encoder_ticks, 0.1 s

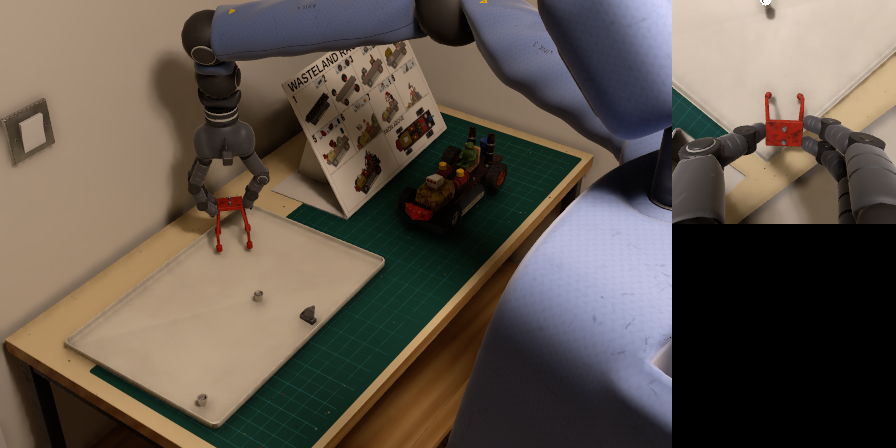R joints 96 11 -118 52 -72 20 75, 1006 -118 102, 0 0 -100, 52 85 0, 44, tips 0 -33 176, 15 33 178, -15 33 178. Torso joints 782. Base. Camera -299 648 1151, 63 -50 -59, -62 -78 -1
3135,2173,709,2643,1234,2275,2898,44,0,-33,176,15,33,178,-15,33,178,782,0,0,2048

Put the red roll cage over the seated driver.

3165,2201,709,2684,1217,2281,2929,29,0,-25,174,15,25,176,-15,25,176,782,0,0,2048
